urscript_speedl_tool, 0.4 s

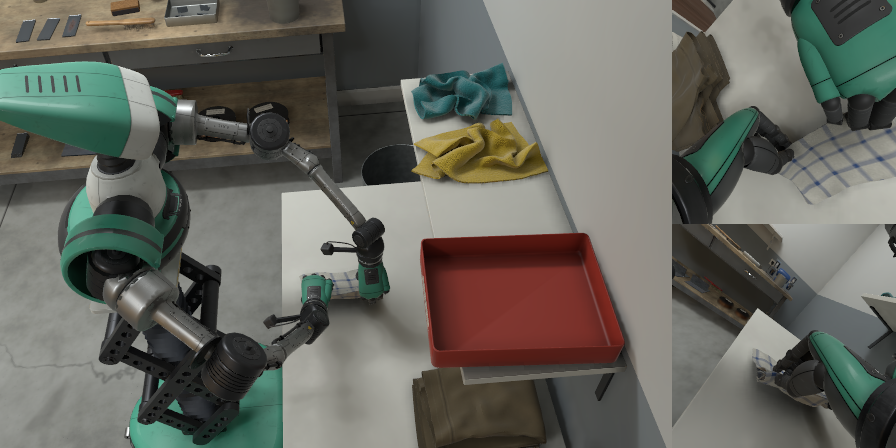R -139 1389 1008, 1 89 47, 0 -47 89, 0, tips 13 37 125, 23 49 125, 1 50 127, -13 47 122, -28 49 109. L -4 1387 1014, -6 89 46, -12 -47 88, 0, tips 16 -38 124, 19 -53 126, 4 -52 126, -13 -47 121, -28 -49 110. Base. Camera 2241, -4 74 67, 100 6 0

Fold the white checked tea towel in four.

speedl(in_tool([-0.004, -0.068, 0.022, 0.00, 0.00, 0.00]), a=5) # right
rq_move(255) # right
set_thumb([0.000, 0.000, 0.000]) # right
set_index([0.000, 0.000, 0.000]) # right
set_middle([0.000, 0.000, 0.000]) # right
set_ring([0.000, 0.000, 0.000]) # right
set_little([0.000, 0.000, 0.000]) # right
speedl(in_tool([0.004, -0.068, 0.023, 0.00, 0.00, 0.00]), a=5) # left
rq_move(255) # left
set_thumb([0.000, 0.000, 0.000]) # left
set_index([0.000, 0.000, 0.000]) # left
set_middle([0.000, 0.000, 0.000]) # left
set_ring([0.000, 0.000, 0.000]) # left
set_little([0.000, 0.000, 0.000]) # left
set_base([0.000, 0.000, 0.000])
